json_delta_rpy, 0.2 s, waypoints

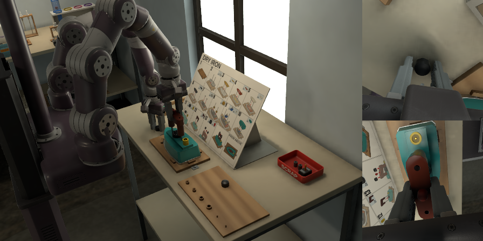R 368 -38 979, 0 0 -100, -100 -1 0, 28. L 369 151 835, 0 0 -100, 53 -85 0, 33. Base. Camera -113 -1151 1664, 36 79 -51, 88 -46 -10

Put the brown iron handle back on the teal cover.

{"right": {"position": {"x": -0.4, "y": -0.5, "z": -21.2}, "rotation": {"roll": -0.1, "pitch": -0.2, "yaw": 0.0}, "grip": 0.00}, "left": {"position": {"x": -0.3, "y": 0.0, "z": 0.1}}, "base": {"forward": 0.1, "left": 0.0, "turn_left": 0.0}}
